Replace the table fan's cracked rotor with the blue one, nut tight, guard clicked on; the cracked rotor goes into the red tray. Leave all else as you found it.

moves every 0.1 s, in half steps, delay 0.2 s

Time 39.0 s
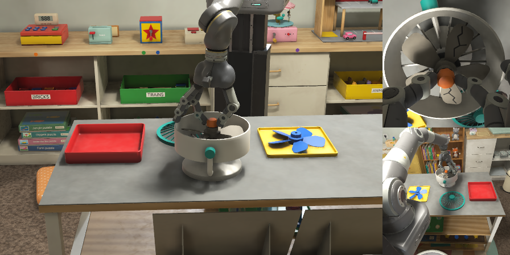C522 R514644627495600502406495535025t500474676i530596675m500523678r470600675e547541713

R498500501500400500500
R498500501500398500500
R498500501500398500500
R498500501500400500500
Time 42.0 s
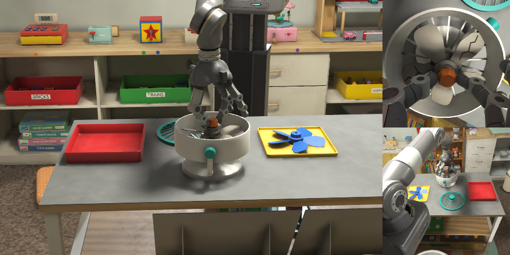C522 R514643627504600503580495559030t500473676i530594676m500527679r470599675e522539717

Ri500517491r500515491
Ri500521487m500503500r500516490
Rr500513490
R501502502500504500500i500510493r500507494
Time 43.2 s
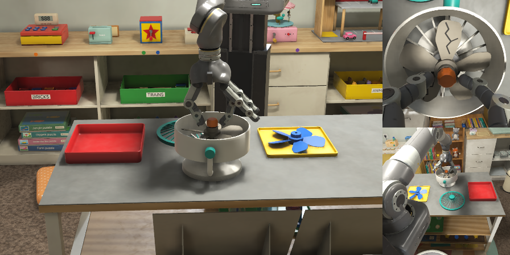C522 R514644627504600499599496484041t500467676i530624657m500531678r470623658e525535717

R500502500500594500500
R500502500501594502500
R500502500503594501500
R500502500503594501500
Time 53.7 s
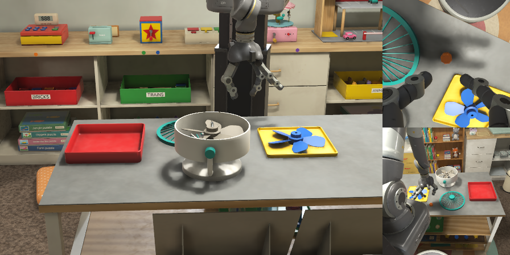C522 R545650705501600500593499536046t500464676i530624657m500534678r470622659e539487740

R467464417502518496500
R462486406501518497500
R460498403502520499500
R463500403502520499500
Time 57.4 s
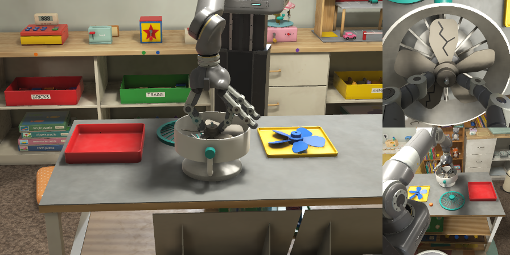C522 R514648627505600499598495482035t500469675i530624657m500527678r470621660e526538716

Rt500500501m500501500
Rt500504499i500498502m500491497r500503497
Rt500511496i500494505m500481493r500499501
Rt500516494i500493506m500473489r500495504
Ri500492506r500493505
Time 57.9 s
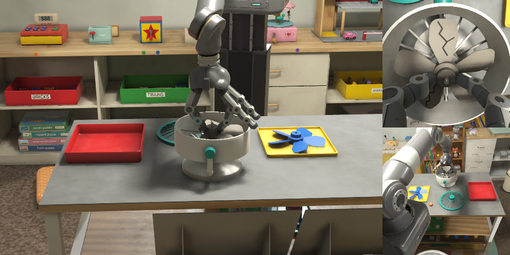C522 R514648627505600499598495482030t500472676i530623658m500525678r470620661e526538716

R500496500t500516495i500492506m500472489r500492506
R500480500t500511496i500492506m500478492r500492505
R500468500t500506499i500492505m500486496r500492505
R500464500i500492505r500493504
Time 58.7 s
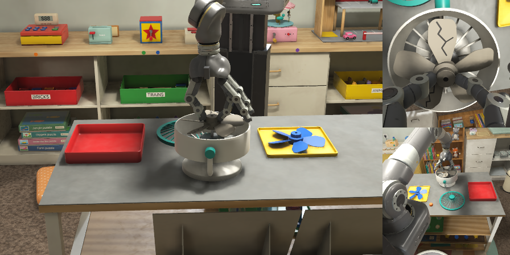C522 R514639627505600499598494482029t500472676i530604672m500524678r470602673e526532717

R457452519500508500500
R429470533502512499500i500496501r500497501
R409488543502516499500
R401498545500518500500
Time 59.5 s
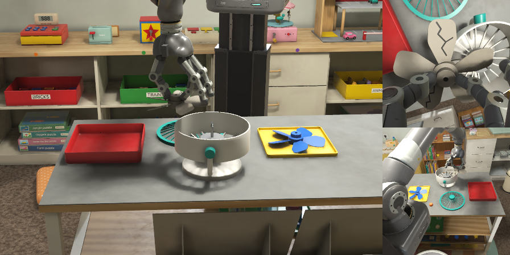C522 R486628640505600498593494464029t500472676i530594676m500524678r470595676e514519725

R403502544500522500500
R403502544500522500500
R403506544500520500500
R404510546500520500500
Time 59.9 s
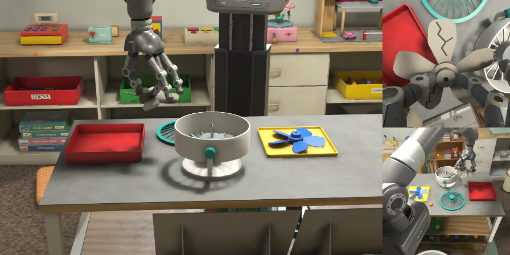C522 R467628649505600497587495451029t500472676i530594676m500524678r470595676e504518730

R406520545501520502500
R411534542501518502500
R426554533500514500500
R448576522498512501500
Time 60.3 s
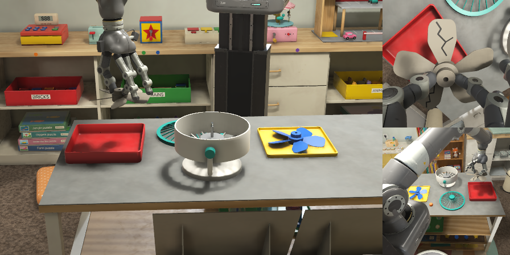C522 R445630659504600497578495438029t500472676i530594676m500524678r470595676e494521735

R472580512498508501500t500509497m500484494
R491564505t500511496m500482493
R500540500t500512496m500479492
R502518499t500514496m500476491
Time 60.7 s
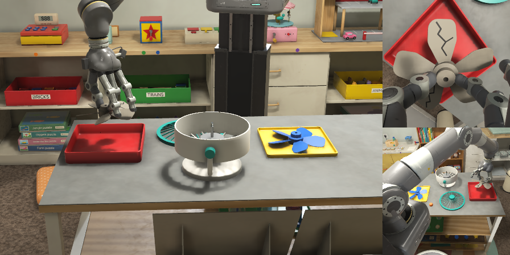C522 R433646665504600496572494430028t500472676i530594676m500524678r470595676e487534736

hold
Rt500509497i500499501m500483494r500499501
Rt500506498i500500501m500487495
hold
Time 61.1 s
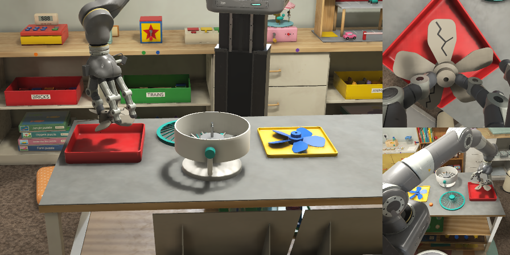C522 R433650665504600496572495431028t500473675i530594676m500524679r470595676e486537735

R500504500
R497516502
R494532506
R491546508
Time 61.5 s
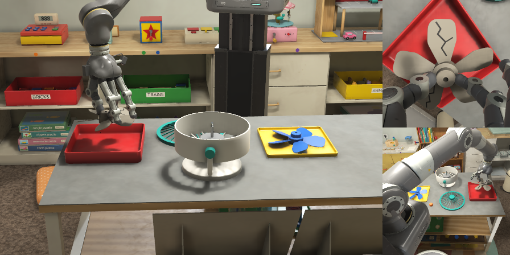C522 R433650665504600496572495431028t500472675i530594677m500524678r470594677e486537735

R491556508
R493558504
R498558501
R500548500
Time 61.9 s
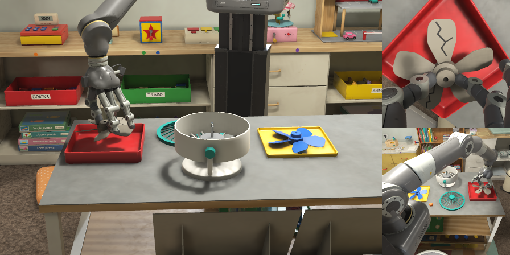C522 R431660666504600496572495431029t500472675i530594677m500524678r470594677e485544735

R500538500
R500528500
R500520500
R500512500
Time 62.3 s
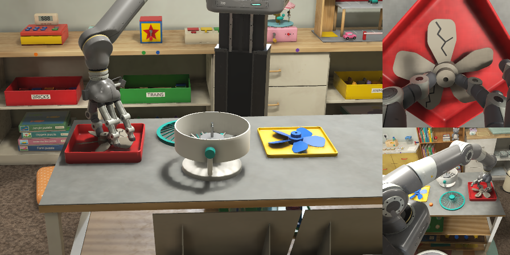C522 R431670666504600496572495431029t500472675i530594677m500524678r470594677e484553735

hold
Rt500508498m500486495r500501499
hold
Rt500506498m500489496
Rt500502500m500496499r500500501
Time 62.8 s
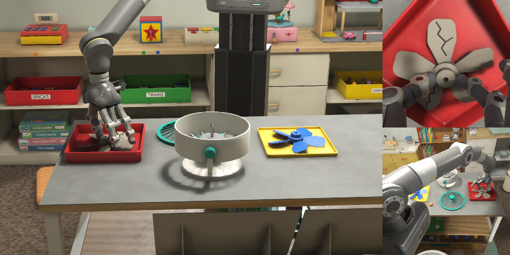C522 R431672666504600496572495431028t500472675i530594677m500524678r470594676e484556735

Rt500499500m500501500r500499501
Rt500498500m500502500
Rt500496500m500503500r500499500
Rt500495500m500504500
Rt500491500i500514493m500508500r500514492
Rt500491500i500520488r500519489
Rt500492500i500521487r500520488
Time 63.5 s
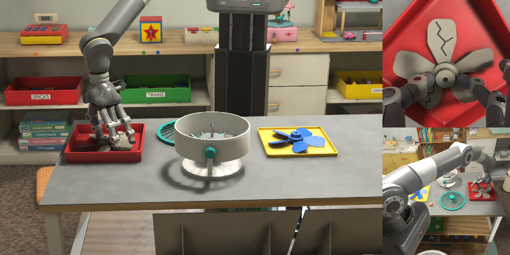C522 R431672666504600496572495431037t500468675i530595677m500528679r470594677e484555735

Rt500494500i500515489r500517488
R499500498t500496501i500511491r500511492
R499484498i500507494r500508494
R500462500r500505496
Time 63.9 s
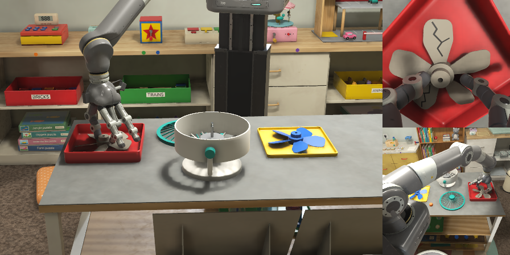C522 R431672666504600496572495431051t500460675i530618662m500534679r470618662e484555735

R507434500500498500500t500504500e511426496
R522418501500496500500t500506500i500501499
R548426502503494501500
R574446502503492501500r500502498
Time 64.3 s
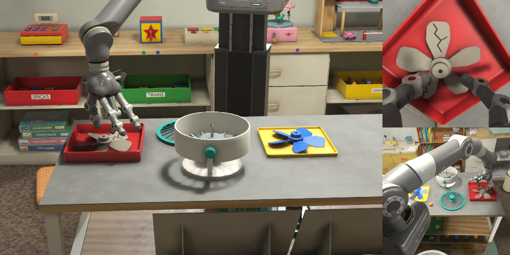C522 R432663666504600496572494431052t500459676i530624657m500534679r470624658e485547735

R593472500502490499500
R602492502502490499500r500503497
R604504503503490501500
R602504502503490501500
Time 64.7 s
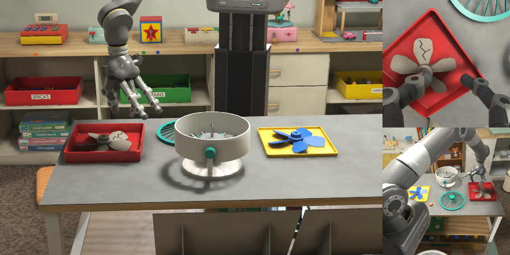C522 R450651667504600497577495436047t500464676i530625657m500534679r470622659e492526734

R603504504502490499500
R603504504500490500500
R603502501500490500500r500502498
R627514501504484500500r500506494
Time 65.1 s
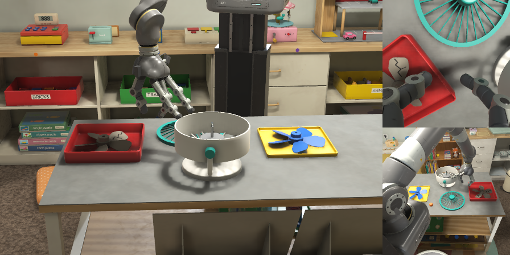C522 R469651667503600498581496442047t500464676i530625657m500534679r470622659e502516732

R641520494508478502500r500513489
R654528492512472504500r500523482
R638524489512474509500r500523481
R622518494511478507500r500523480
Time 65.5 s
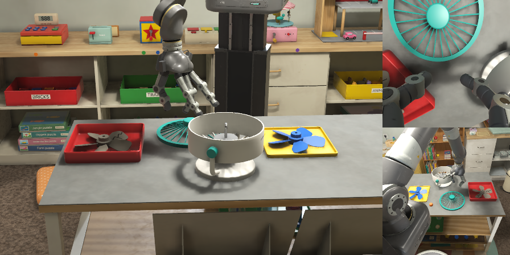C522 R492649669505600493583492445047t500464676i530625657m500534679r470606672e509507734

R613514498511482507500r500520481e590498474
R607510496509484507500e588496480
R608508493506486506500r500515485
R606506494505490504500r500514485
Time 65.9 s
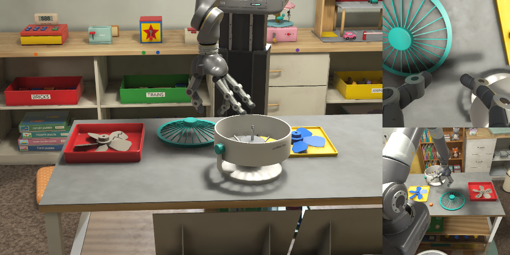C522 R518651669504600497591495458047t500464676i530625657m500534679r470620661e524504730

R604504498505490504500r500512486
R602504502502490503500r500502498
R602504502501490502500r500498502
R602504502501490502500r500497503
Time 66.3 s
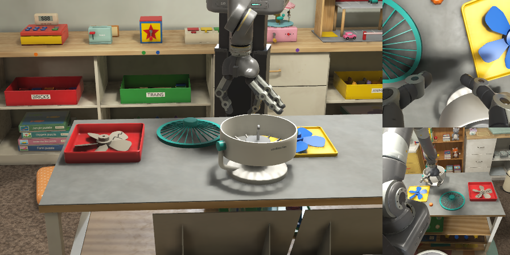C522 R541652669501600499594498466047t500464676i530625657m500534679r470630652e539504727

R603504501501490502500r500498502
R604504503500490500500
R600504503500492500500
R593504503500494500500r500500499
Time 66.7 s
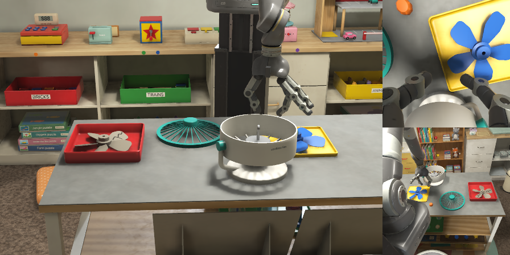C522 R561652669500600500596500472047t500464676i530625657m500534679r470625657e554504727

R574502502500496500500
R550502502500496500500r500502498
R523502500r500503497
Rr500503497
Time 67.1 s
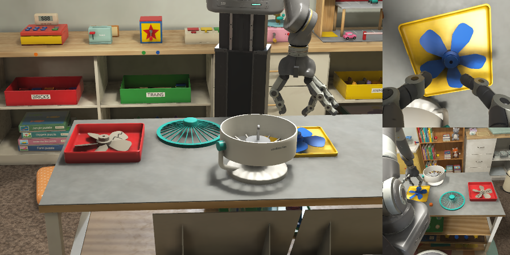C522 R581653670499600500597500477047t500464676i530625657m500534679r470622660e566506728

R500502500r500505496
hold
hold
Rr500503497
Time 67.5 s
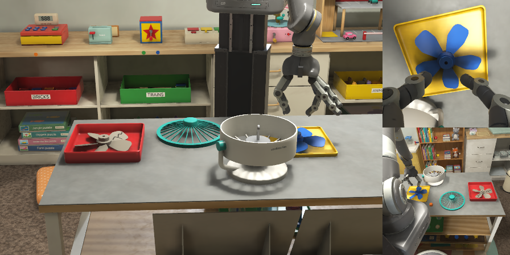C522 R584653670500600500598500478047t500464676i530625657m500534679r470622660e567506728

R498512501e505500501
R498530501e508514493
R498548501e503526486
R499560503e503536482
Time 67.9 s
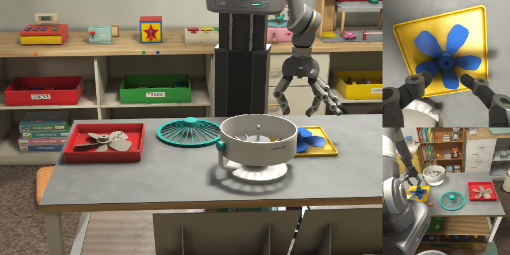C522 R584654670500600500598500478047t500464676i530625657m500534679r470623659e568507728

R498560501e506538483
R500552500
R501542502
R500530500
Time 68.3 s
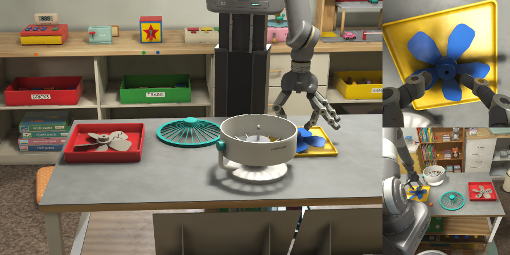C522 R584665670500600500598500478047t500464676i530625657m500534679r470623659e569515724

R500520500
hold
hold
hold
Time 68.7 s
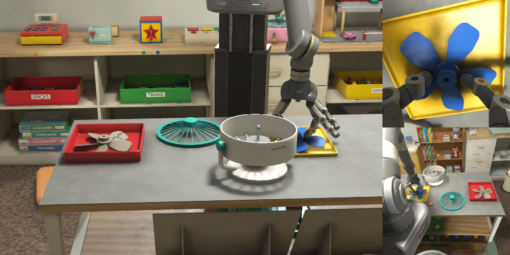C522 R584672670500600500598500478047t500464676i530625657m500534679r470623659e570520721

hold
Rt500506500m500494500r500502498
hold
Rt500506500m500494500
Rt500506500m500494500
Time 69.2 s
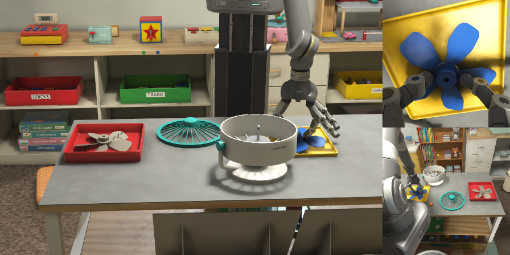C522 R584672670500600500598500478045t500465676i530625657m500533679r470622659e570520721

Rt500506500m500494500
Rt500506500m500494500
Rt500501499m500493499
Rt500502499m500497499
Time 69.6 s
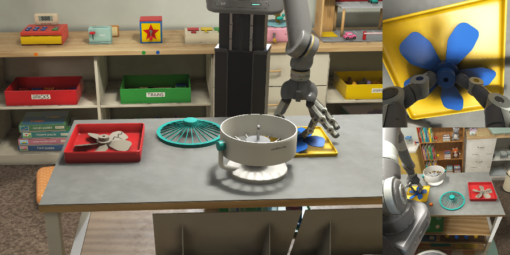C522 R584672670500600500598500478030t500472676i530625657m500526679r470622660e570520721

Rt500507498i500498502m500491497r500502498
R498504501t500513496i500493506m500484494r500498501
Rt500516495i500493506m500478492r500494504
Ri500492506r500493505
R500500500i500492506m500478491r500495503
